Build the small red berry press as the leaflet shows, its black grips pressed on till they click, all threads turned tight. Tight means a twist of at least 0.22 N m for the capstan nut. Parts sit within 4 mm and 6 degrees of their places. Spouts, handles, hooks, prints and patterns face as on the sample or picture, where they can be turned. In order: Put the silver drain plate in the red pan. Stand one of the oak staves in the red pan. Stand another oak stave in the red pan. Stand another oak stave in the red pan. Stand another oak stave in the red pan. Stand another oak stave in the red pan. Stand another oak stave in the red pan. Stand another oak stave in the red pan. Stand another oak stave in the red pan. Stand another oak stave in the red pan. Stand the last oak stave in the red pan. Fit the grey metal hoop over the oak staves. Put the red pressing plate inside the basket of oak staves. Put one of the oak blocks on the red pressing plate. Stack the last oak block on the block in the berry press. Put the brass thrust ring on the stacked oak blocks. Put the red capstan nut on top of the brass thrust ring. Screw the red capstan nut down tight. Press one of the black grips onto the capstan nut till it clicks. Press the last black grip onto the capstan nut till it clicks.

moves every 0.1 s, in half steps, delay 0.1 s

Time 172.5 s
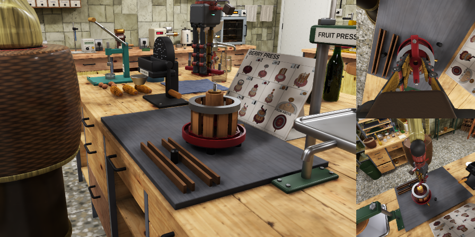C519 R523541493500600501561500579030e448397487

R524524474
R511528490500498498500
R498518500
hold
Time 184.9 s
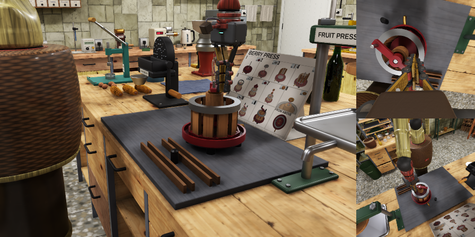C519 R533554475500600501563500422000e459409478

R421498538498502500500
R436496560500502500500
R459498577500504502500
R487498585
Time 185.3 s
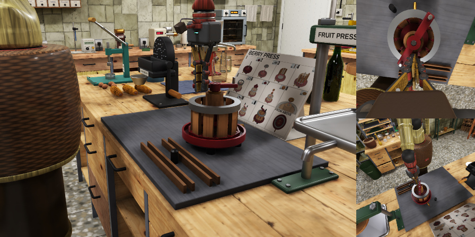C519 R518554481501600500562499421000e451403481

R519498582500502502500
R545498572
R568496550502502500500
R577496529
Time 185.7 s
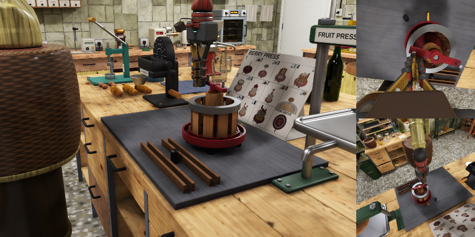C519 R520554497500600499560500420000e453404490

R564496506502502498500
R540494496
R509484495
R490470500
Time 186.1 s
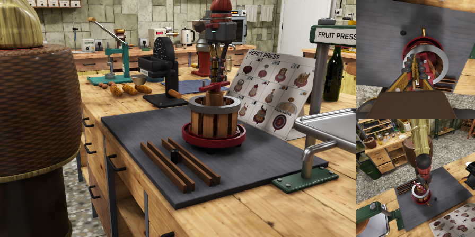C519 R533554500499600500559500420000e460410491

R479462493
R477462479500500500540
R481472458500500500540
R488484445500500500540
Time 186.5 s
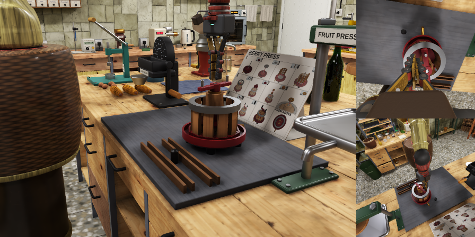C519 R531548498500600500559500420000e456405490

R490492447500500502540
R492492459500500502540
R493494479498500500537
hold
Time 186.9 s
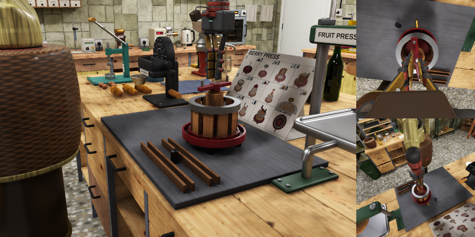C519 R529546488500600501559501420015e454403485

R494496503
hold
R498496500
R498500498500496500500
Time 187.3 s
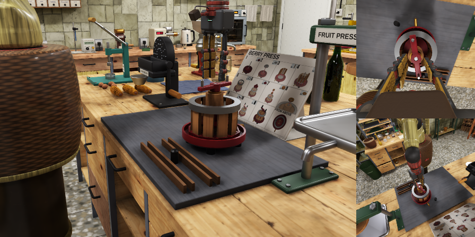C519 R529546487500600500559500420044e454403485

R498506500500488500500
R496516501500484500500
R496524503500486500500
R496526501500492500500
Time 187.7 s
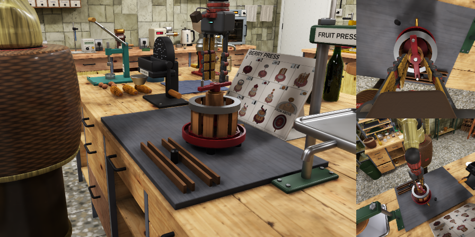C519 R529548487500600500564500424044e455404485

R496522501
R496514501
R496504501
Re510498500
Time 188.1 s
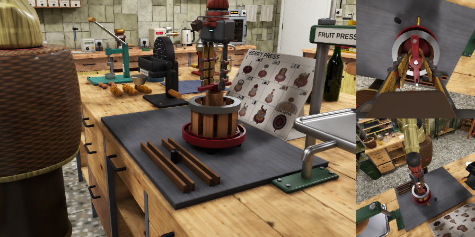C519 R529553487499600500567500426044e457407485

R496496501500500498460
R498496500500500498460
R498496500500500500460
hold
